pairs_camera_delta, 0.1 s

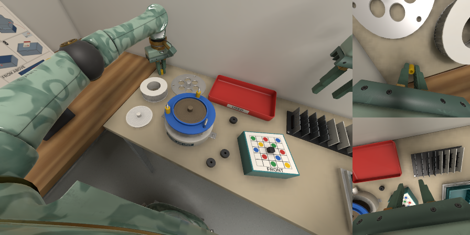R 397 -70 339, -1 56 83, 92 32 -20, 37. L -71 -222 626, 0 56 83, -88 40 -27, 13. Base. Head 17 56. Camera 408, 0 -56 -83

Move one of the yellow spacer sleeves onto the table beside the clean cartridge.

R: position x=+0 y=+0 z=+0 | L: position x=+0 y=+0 z=+1 grip=+17 | base forward=+0 left=+0 turn_left=+0.0
